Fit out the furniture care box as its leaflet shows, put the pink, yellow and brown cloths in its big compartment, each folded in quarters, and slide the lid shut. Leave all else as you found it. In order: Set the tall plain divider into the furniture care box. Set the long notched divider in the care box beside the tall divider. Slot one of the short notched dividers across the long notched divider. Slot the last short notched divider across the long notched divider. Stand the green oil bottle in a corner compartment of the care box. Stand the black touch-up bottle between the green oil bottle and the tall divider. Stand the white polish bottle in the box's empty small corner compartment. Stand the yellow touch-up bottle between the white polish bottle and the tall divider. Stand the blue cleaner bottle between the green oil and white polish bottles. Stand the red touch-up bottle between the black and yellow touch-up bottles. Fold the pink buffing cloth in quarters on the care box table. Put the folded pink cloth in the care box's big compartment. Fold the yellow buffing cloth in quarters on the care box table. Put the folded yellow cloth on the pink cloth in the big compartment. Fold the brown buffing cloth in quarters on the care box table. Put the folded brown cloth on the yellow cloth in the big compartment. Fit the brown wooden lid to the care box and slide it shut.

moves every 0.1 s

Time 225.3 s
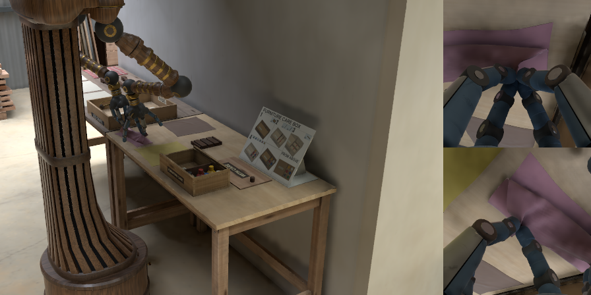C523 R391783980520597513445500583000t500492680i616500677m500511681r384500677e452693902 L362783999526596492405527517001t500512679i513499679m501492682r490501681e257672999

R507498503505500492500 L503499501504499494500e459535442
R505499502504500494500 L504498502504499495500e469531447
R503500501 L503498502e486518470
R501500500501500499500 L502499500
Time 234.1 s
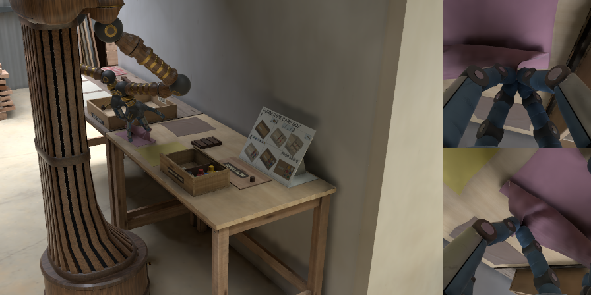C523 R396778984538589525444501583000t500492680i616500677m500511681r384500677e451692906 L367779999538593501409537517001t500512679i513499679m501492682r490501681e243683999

R500497499500500501500 L500496499e503497506
R504484501498500504500 L504483502499500502500e514485528
R508469504495500508500 L509469505498501504500e529470551
R511462506494500510500e518481497 L513463507497501505500e536464555
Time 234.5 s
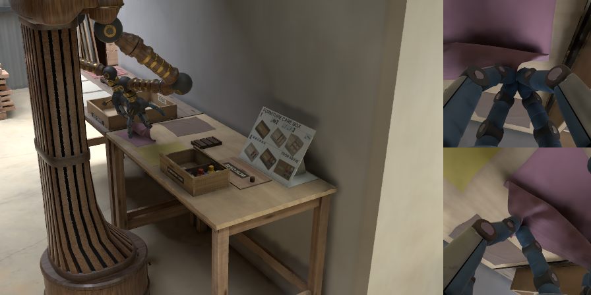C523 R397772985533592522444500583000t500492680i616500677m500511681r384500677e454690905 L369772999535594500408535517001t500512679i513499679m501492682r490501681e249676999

R511462506494500510500e516482497 L514462508496501506500
R510461506494500510500e513484498 L513461507496502506500
R509462505494501509500e512486499 L512461507497502505500
R511466507496501507500e510486501 L514465508498501503500
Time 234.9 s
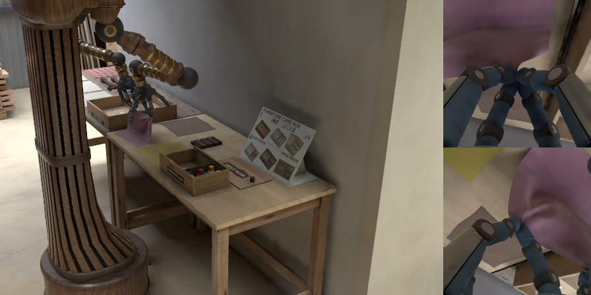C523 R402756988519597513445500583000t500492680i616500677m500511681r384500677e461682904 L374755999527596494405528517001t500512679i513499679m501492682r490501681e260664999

R514471509497500506500 L518471511499500502500
R516473510497500505500 L519473512499500502500e518496510
R517473510497500504500 L519474512e516497508
R516473510497500504500 L519474512e517491511
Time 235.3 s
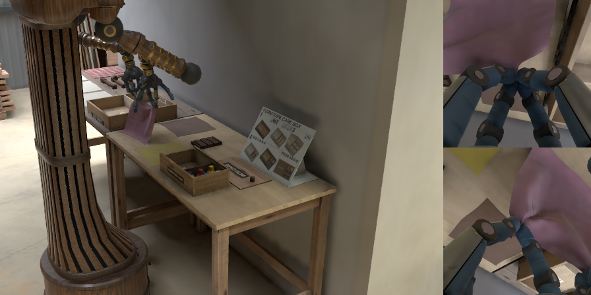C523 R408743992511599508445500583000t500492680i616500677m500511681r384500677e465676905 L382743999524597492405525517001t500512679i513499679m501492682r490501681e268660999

R515474510497500504500 L518474512500501501500e519488513
R516481510 L518480511e519491511
R517487509500500501500 L519487511500500500500e518493509
R516490509 L519490511
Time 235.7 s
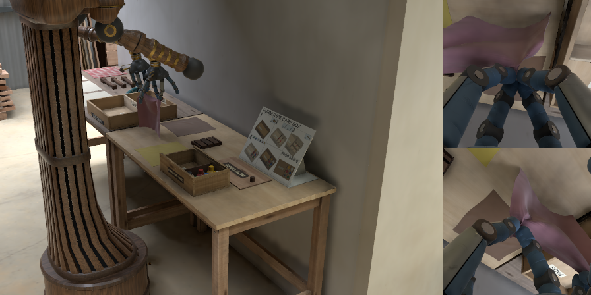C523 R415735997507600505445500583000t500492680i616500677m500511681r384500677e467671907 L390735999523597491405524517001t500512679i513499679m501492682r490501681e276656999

R516491509 L518491510
R513493507 L515494508
R510497505 L512496507
R509498504 L510498505
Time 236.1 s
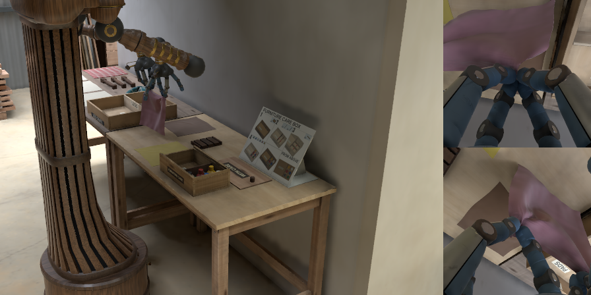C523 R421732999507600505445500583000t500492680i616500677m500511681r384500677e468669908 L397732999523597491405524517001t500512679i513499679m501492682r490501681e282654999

R509498504 L509498504
L505499502
R501499499
L500499498
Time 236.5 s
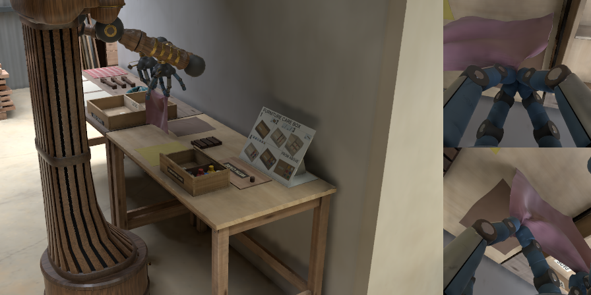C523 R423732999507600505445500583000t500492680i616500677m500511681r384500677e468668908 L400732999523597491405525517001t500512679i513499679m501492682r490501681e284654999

hold
hold
hold
hold
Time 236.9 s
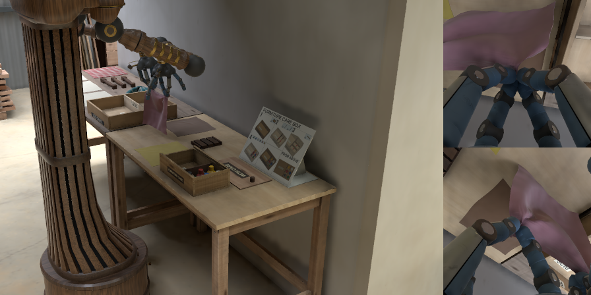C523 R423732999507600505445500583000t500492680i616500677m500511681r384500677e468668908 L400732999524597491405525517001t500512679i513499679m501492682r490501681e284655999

L500500499
hold
hold
hold
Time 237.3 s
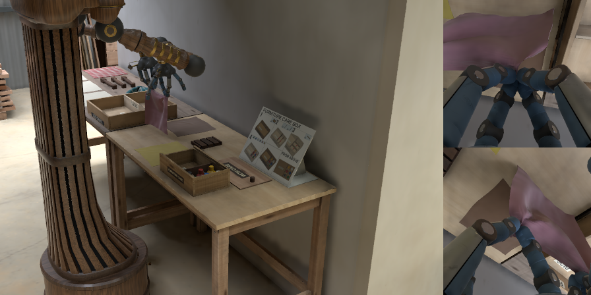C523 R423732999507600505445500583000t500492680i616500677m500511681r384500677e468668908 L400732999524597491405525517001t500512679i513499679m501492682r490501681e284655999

hold
hold
hold
hold
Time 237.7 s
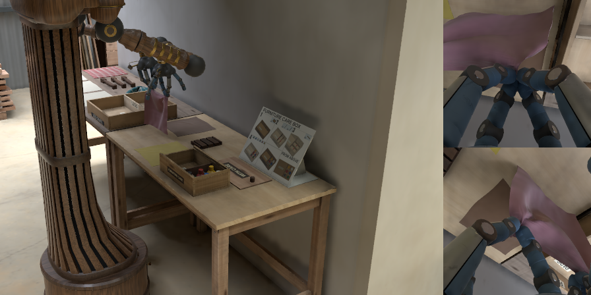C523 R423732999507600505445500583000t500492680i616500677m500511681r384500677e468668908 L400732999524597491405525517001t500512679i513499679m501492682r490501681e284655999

hold
hold
hold
hold
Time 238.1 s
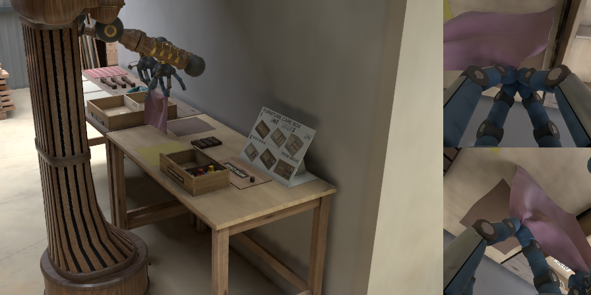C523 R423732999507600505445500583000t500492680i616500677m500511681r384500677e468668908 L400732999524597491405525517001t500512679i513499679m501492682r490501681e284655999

hold
hold
R496505497 L496504496
R493510494 L492509494
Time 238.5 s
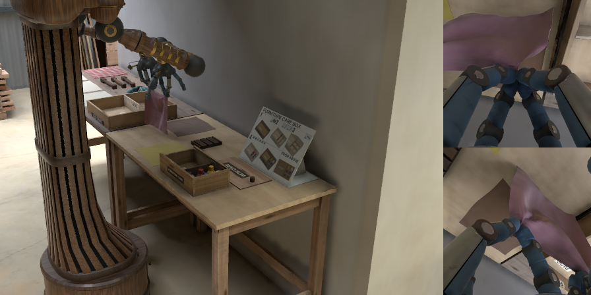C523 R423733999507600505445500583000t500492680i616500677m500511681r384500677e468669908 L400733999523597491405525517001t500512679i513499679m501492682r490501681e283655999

R491512493 L490511493
R491512493 L490511493
R489511492e498504499 L489511492
R488509491 L488509491
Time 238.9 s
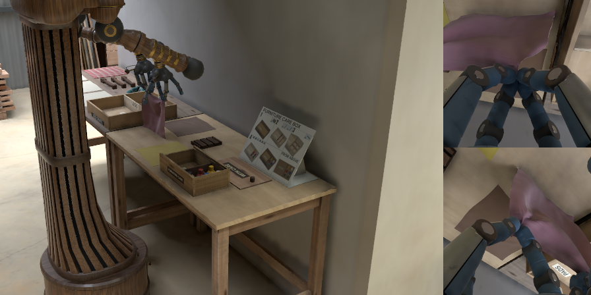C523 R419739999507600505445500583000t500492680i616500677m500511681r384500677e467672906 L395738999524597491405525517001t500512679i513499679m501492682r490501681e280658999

R487508490 L487508490
R486509490 L487508490
R486509490 L487509490
R487509490 L486509490
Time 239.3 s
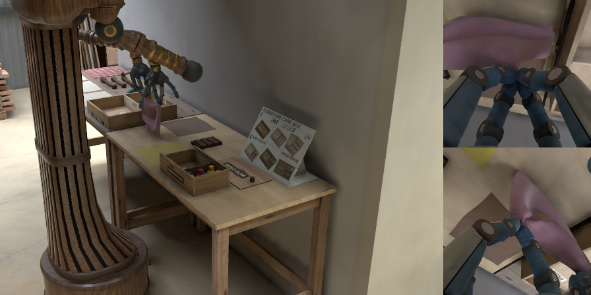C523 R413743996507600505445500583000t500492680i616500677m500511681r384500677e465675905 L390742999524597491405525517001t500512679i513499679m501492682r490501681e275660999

R485512489 L484512489499500501500
R482515487499500501500 L482515488498501503500
R480516486 L481516487498501503500
R481516486499500501500 L481516486498501503500
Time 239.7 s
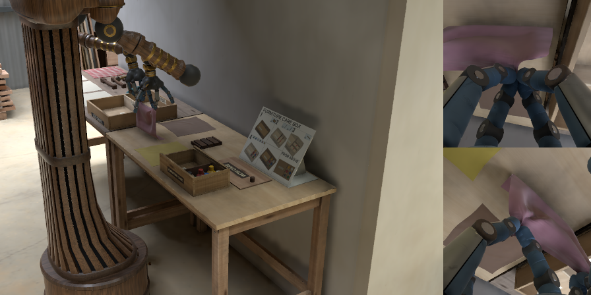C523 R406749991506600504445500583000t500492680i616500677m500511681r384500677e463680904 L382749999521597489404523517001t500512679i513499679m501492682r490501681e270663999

R481517486e494509498 L480516486498501503500
R481516487499500502500 L481516487498501503500
R481517487 L482517488499501503500
R483518488499500502500 L483518488499500503500
